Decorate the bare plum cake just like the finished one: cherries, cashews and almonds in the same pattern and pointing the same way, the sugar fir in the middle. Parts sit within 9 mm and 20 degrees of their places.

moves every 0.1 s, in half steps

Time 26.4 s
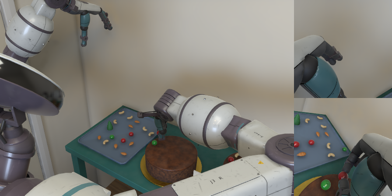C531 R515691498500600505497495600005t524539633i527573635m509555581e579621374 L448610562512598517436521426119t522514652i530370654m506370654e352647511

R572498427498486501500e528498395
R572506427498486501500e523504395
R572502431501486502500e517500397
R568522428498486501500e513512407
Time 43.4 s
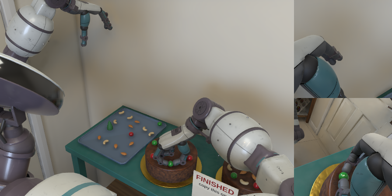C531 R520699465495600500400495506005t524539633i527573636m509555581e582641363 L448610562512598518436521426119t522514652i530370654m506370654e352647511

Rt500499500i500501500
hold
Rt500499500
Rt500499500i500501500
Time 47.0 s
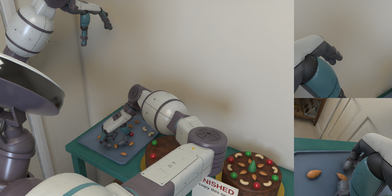C531 R464717513495600499403495476012t524535633i526581635m509554593e542652427 L448610562512598518436521426119t522514652i530370654m506370654e352647511

hold
hold
Rt500501500i500498500
Rt500505500i500495500
hold
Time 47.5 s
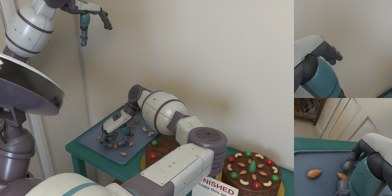C531 R465717513495600499403495476008t524538633i526578636m509554593e542652427 L448610562512598518436521426119t522514652i530370654m506370654e352647511

Ri501495500
Ri501495500
Rt500502500i501495500
Rt500502500i500495500
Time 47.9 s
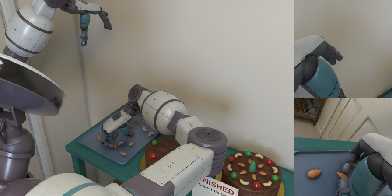C531 R465717513495600499403495476002t524541633i527573636m509554593e542652427 L448610562512598518436521426119t522514652i530370654m506370654e352647511

Rt500503500i500495500
Rt500500499i500499499
Rt501502499i501497498m500500497
Rt501503498m500499496
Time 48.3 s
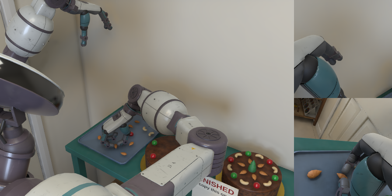C531 R465717513495600499403495476001t524541633i527571636m509554591e542652427 L448610562512598518436521426119t522514652i530370654m506370654e352647511

Rt501504498i501496498
Rt500504499m500500496
R500496500m500500496
R500490500m500500496
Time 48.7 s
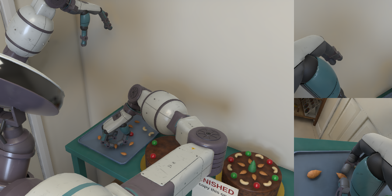C531 R465716513495600499403495476001t524541633i527571635m509553586e542652427 L448610562512598518436521426119t522514652i530370654m506370654e352647511

R502482499500506500500m500500496
R506476498500512500500t500503499i500497499
R514474493500522500500i500498499m500501499e533480474
R520478489500532500500e546476461
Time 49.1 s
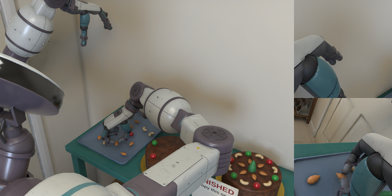C531 R466711512496600500401496489001t524541633i527571636m509554583e546649424 L448610562512598518436521426119t522514652i530370654m506370654e352647511

R523480488501538502500m500501501
R525480487501538502500
R526480489501538502500t501503499
R525482487500536500500i501497499e542474456
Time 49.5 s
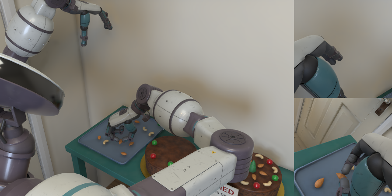C531 R471707510495600501401495514001t524541633i527571636m509555584e556645414 L448610562512598518436521426119t522514652i530370654m506370654e352647511

R525484487500536500500t501504498i501496498m500500499e538474457
R525484487501538502500m500500498e538472455
R527486486501538502500
R527484486500536500500m500501498
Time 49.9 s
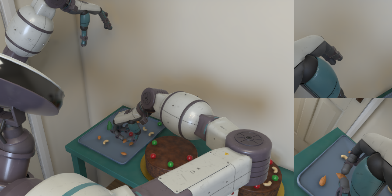C531 R477704508496600502409495541001t524541633i527571636m509555582e564639405 L448610562512598518436521426119t522514652i530370654m506370654e352647511

R525484487500536500500
R525484487500536500500e524458464
R527486486501536502500e523456462
R527484486501536502500e520456466
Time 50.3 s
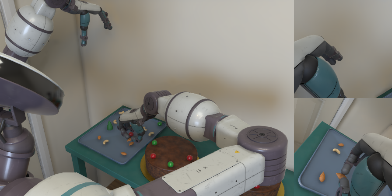C531 R482700505496600503423495564002t524541633i527571636m509556581e569630397 L448610562512598518436521426119t522514652i530370654m506370654e352647511

R527486486500538500500e518460466
R527486486499538498500
R525486487500536500500
R527488486500536500500
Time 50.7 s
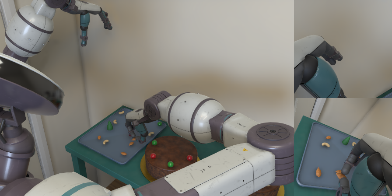C531 R489697502497600504447495585002t524541633i527571636m509556581e573622390 L448610562512598518436521426119t522514652i530370654m506370654e352647511

R527486486500538500500
R527486486499538498500
R527488486499536498500e508488480
R525488487500536500500e508492480
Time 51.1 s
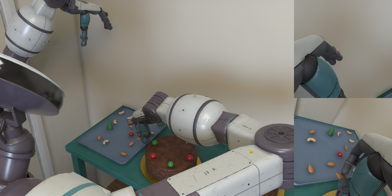C531 R494695499498600505469495595002t524541633i527571636m509556581e575620385 L448610562512598518436521426119t522514652i530370654m506370654e352647511

R527490486500538500500e507498483
R528488488500538500500e506496485
R527490486499536498500
R528490488499536498500
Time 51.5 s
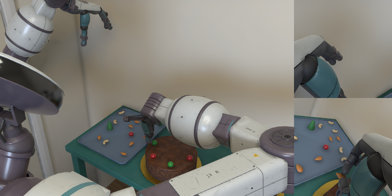C531 R500692496499600505496495600002t524541633i527571636m509556581e577619381 L448610562512598518436521426119t522514652i530370654m506370654e352647511

R527494486499538498500
R529492486499538498500
R527494486499536498500e500492500
R527496486499536498500e499490503
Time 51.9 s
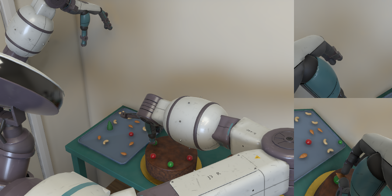C531 R507691493501600505524495597002t524541633i527571636m509556581e577619380 L448610562512598518436521426119t522514652i530370654m506370654e352647511

R527496486499538498500e499498504
R529498486499538498500e499498504
R527506486497536499500e497498510
R526508489499536498500e494502515
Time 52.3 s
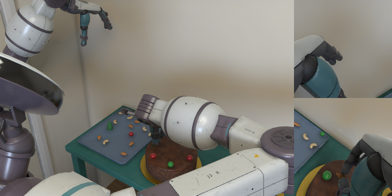C531 R513690490502600505550495586002t524541633i527571636m509556581e577619381 L448610562512598518436521426119t522514652i530370654m506370654e352647511

R520520491497538499500e491508524
R513524494497534499500e489512529
R506516498499520498500e491508522
R501510497499508498500e494504513
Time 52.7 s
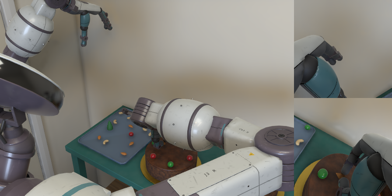C531 R516694489503600504569495572002t524541633i527571636m509556581e575621385 L448610562512598518436521426119t522514652i530370654m506370654e352647511

R500500500
Rt500503499i500497499m500499501
Rm500499502
Rm500499503
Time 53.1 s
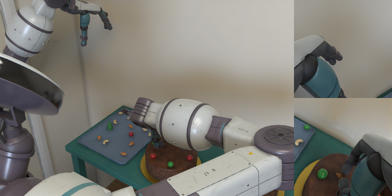C531 R516694489504600504569494572001t524541634i527571636m509555583e575621385 L448610562512598518436521426119t522514652i530370654m506370654e352647511

R501502502500494500500
R502506499500486500500
R502512499500480500500
R502518499501476502500
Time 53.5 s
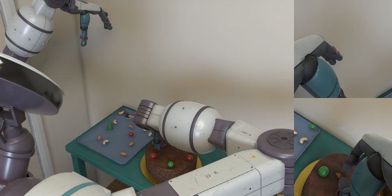C531 R517696489504600504563494578001t524541634i527571636m509554584e576622383 L448610562512598518436521426119t522514652i530370654m506370654e352647511

R500520500501480502500
R502516499
R500510500t500502499i500499499
Rt501500500i500499500
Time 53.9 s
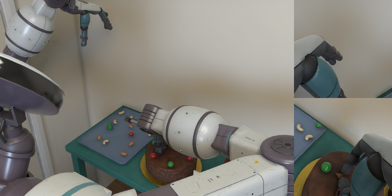C531 R517699489503600504555495583001t524541634i527571636m509554584e577624380 L448610562512598518436521426119t522514652i530370654m506370654e352647511

R498502501t500499500i500501500
hold
R500500500t500498500i500502500
Rt500496500i499506500m500500504
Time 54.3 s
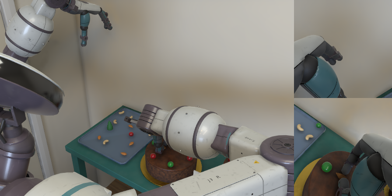C531 R517699489503600505556495583002t524540634i527572636m509554584e577624380 L448610562512598518436521426119t522514652i530370654m506370654e352647511

Ri499506500m500500506
Rt500499500m500500506
Rt500501500i500502499m500500504
Rm500500503
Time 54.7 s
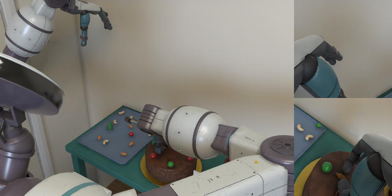C531 R517699489503600505556495583007t524538633i526578635m509554591e577624380 L448610562512598518436521426119t522514652i530370654m506370654e352647511

R500492500e500486500
R500476500
R488464515498502501500t500497500i499503500
R471462538500504500500t500495500i499505500
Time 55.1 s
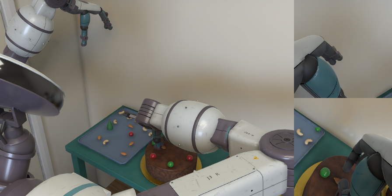C531 R516695490502600504556495583008t524538633i526578635m509554593e577621381 L448610562512598518436521426119t522514652i530370654m506370654e352647511

R452478559499504498500e465486576
R444502572499506498500e453496592
R440520578500506500500e446510597
R439534576500506500500e446520590
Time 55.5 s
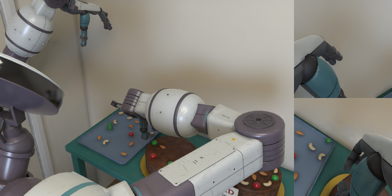C531 R504694504503600504559495580014t524534633i526583635m509554593e568621399 L448610562512598518436521426119t522514652i530370654m506370654e352647511

R442536573502506499500e444526585
R444538570502506499500e442528579
R444544570500506500500e437532576
R444546572502506499500e437532570
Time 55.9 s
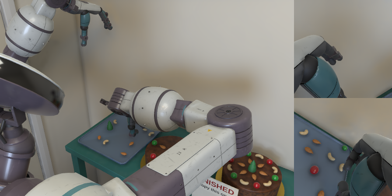C531 R491703522503600503563496577014t524534633i526583635m509554593e554626417 L448610562512598518436521426119t522514652i530370654m506370654e352647511

R451548561502504499500e440534561
R463544546502504499500e454530543
R478528529
R491516510
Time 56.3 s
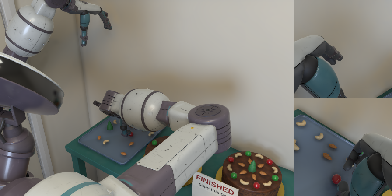C531 R483711531503600503565496576014t524534633i526583635m509554593e544632428 L448610562512598518436521426119t522514652i530370654m506370654e352647511

hold
R502500499
hold
R499510503
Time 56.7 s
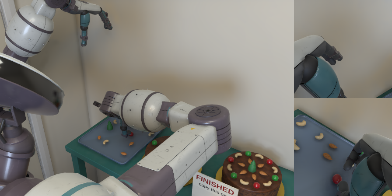C531 R483711531503600504565495576014t524534633i526583635m509554593e544633428 L448610562512598518436521426119t522514652i530370654m506370654e352647511

R496524506
R493530504
R497522503
R498510501
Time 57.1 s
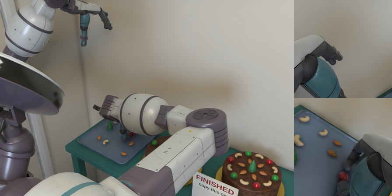C531 R483717532503600504565495576014t524534633i526583635m509554593e542636429 L448610562512598518436521426119t522514652i530370654m506370654e352647511

hold
R499500498
Rt500502500i500498500
Rt500505500i500495500
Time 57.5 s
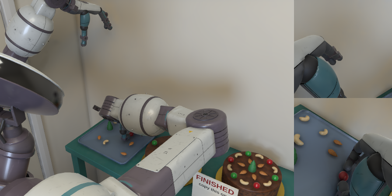C531 R483717531503600504565495576013t524535633i526582635m509554593e542637429 L448610562512598518436521426119t522514652i530370654m506370654e352647511

hold
Ri500495500
Ri500495500
Rt500501500i500495500
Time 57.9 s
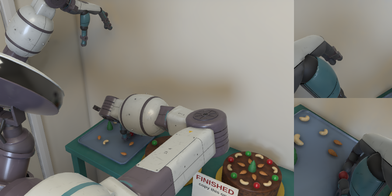C531 R483717531503600504565495576006t524539634i526577635m509554593e542637429 L448610562512598518436521426119t522514652i530370654m506370654e352647511

Rt500497500i500499500
Rt500499499i500499499m500500499
Rt501502498i501498498m500499496
Rt501504498i501496498
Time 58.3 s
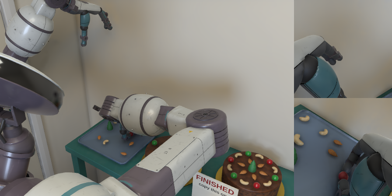C531 R483717531503600504565495576006t524538633i527574635m509554590e542637429 L448610562512598518436521426119t522514652i530370654m506370654e352647511

Rm500500496
R500496500m500500496
R500492500i500497500m500500496
R500484500500502500500m500500496e499484503
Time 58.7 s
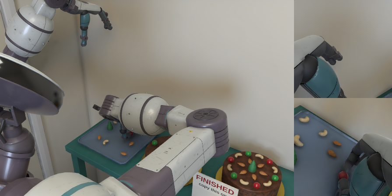C531 R483716531503600504565495576005t524538632i527573635m509554585e542636429 L448610562512598518436521426119t522514652i530370654m506370654e352647511

R504476499t500503500m500500496
R518464490500506500500t500504500i501497499
R535454478500512500500i501496498m500501498
R555454464500516500500e536470469
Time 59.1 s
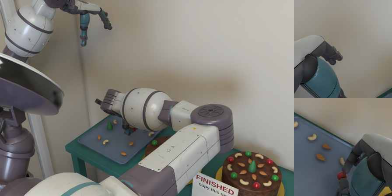C531 R488707528503600504570495571004t524539633i527573635m509554582e545632426 L448610562512598518436521426119t522514652i530370654m506370654e352647511

R569456455500518500500e545470457
R576460451500520500500e547474452
R577466448498520501500e548478448
R579472447497520499500e547482446
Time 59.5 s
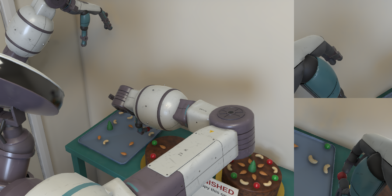C531 R504699517504600504579495561004t524539633i527573635m509555582e556626416 L448610562512598518436521426119t522514652i530370654m506370654e352647511

R582472449497520499500e544482445
R581478447498520501500e545486440
R579480447498520501500e541490441
R567490456497516499500e531492454
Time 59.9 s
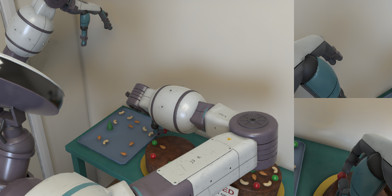C531 R521695506504600503587495548004t524539633i527573635m509555582e565623403 L448610562512598518436521426119t522514652i530370654m506370654e352647511

R550500468499512498500e522494465
R526502483e509498484
hold
hold
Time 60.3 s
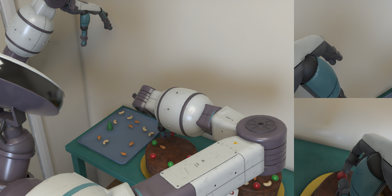C531 R526695502504600503589495545004t524539633i527573635m509555582e568623398 L448610562512598518436521426119t522514652i530370654m506370654e352647511

hold
R506514498498502501500
R509526495
R505526496500500500500
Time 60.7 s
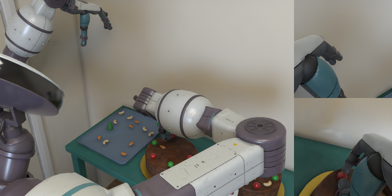C531 R527698502504600502589495544004t524539633i527573635m509555582e568624398 L448610562512598518436521426119t522514652i530370654m506370654e352647511

R502514499i500497499m500500499
R500506500t500501500i500499500m500500499
Rt500499500i500501500m500500501
Rm500500501
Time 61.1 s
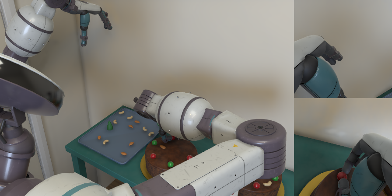C531 R527699502504600502589495545005t524539634i527574635m509555581e569626398 L448610562512598518436521426119t522514652i530370654m506370654e352647511

Rt500498500i500501500
Ri500501500
Rt500496500i500503500
Rt500496500i499506500m500500503
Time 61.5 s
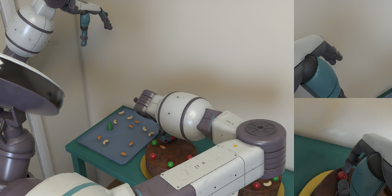C531 R527700502504600502589495545008t524537633i527575635m509555582e569626398 L448610562512598518436521426119t522514652i530370654m506370654e352647511

Rt500497500i499506500m500499507
Rt501500500m500500507
R500496500t500501500m500500507
R499482503500502500500
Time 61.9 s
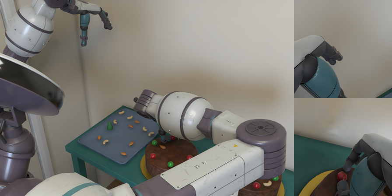C531 R527699502504600502589495545012t524535633i526581635m509554590e569626398 L448610562512598518436521426119t522514652i530370654m506370654e352647511

R497468510503506501500t500499500i500502500m500500503
R490478533505516502500e479492532
R484500558510528503500e461508560
R477516574511534502500e451522572
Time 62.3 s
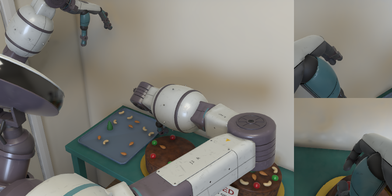C531 R524696511503600507595495530014t524534633i526583635m509554592e564625405 L448610561512598518436521426119t522514652i530370654m506370654e352647511

R477522575511534502500e445528574
R478524573511534501500e442530571
R479526568513536500500e437532570
R477528569515536499500e435532564
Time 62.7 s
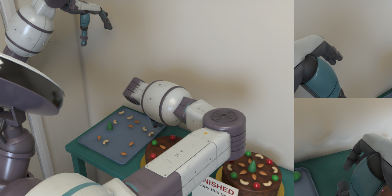C531 R520701527504599514600496504014t524534633i526583635m509554592e552631420 L448610562512598518436521426119t522514652i530370654m506370654e352647511

R477528569515534499500
R477530569512534498500
R479534568513534495500
R481536562513532495500
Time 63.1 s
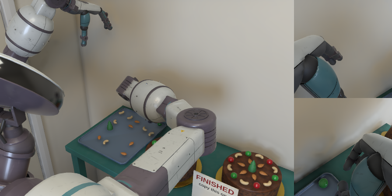C531 R515708542509597521597495478014t524534633i526583635m509554592e535639434 L448610562512598518436521426119t522514652i530370654m506370654e352647511

R485532548511526496500
R490520527508516497500
Re484500510
hold
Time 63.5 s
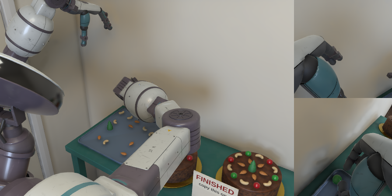C531 R514712547513596524595495468014t524534633i526583635m509554592e525644440 L448610562512598518436521426119t522514652i530370654m506370654e352647511

hold
hold
hold
R501502502
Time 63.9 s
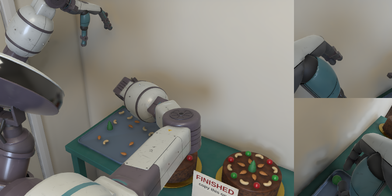C531 R514712547513596524595495468014t524534633i526583635m509554592e525643440 L448610562512598518436521426119t522514652i530370654m506370654e352647511

hold
hold
hold
R499508509
R499516515
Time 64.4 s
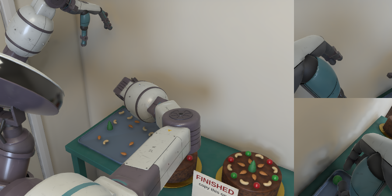C531 R514712548513596524595495468014t524534633i526583635m509554592e525644440 L448610562512598518436521426119t522514652i530370654m506370654e352647511

R498518513
R499516509
R499514504
R501510502
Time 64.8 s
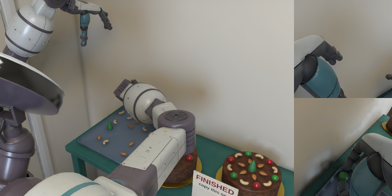C531 R514716550513596524595495468014t524534633i526583635m509554592e522646441 L448610562512598518436521426119t522514652i530370654m506370654e352647511

R500506500
hold
hold
Rt500502500i500498500
Rt500505500i500495500
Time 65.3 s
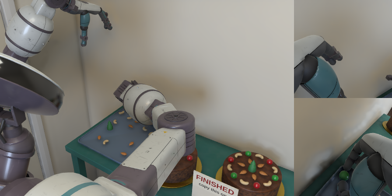C531 R514717550513596524595495468014t524534633i526582635m509554592e522646441 L448610562512598518436521426119t522514652i530370654m506370654e352647511

hold
Ri501495500
Ri501495500
Rt500501500i501495500
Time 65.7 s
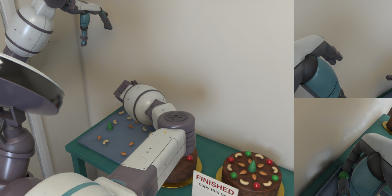C531 R514717550513596524595495468006t524539634i527576636m509554592e522646441 L448610562512598518436521426119t522514652i530370654m506370654e352647511

Rt500498500i500498500
Rt500499499i500499499
Rt500502498i500498498m500500496
hold
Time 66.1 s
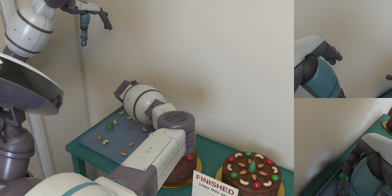C531 R514717550513596524595495468006t524538633i527574635m509554592e522646441 L448610562512598518436521426119t522514652i530370654m506370654e352647511

Rt500504499i500497499m500500496
R500496500m500500496
R500490500m500500496
R501482497500498500500i500497499m500500496
